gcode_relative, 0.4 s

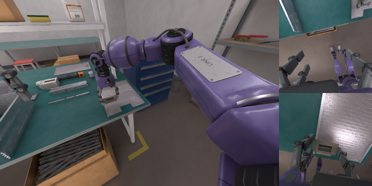R 707 -99 75, 1 0 -100, -2 -100 0, 85. L 521 190 302, 0 0 -100, 0 -100 0, 128. Camera 219 -42 464, 69 -39 -61, -49 -87 0

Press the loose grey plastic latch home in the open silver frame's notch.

T1 G91 G1 X-19.6 Y-67.1 Z-13.2 A0.2 B-0.3 C-0.5 S80.2
T2 G91 G1 X0.0 Y0.1 Z0.0
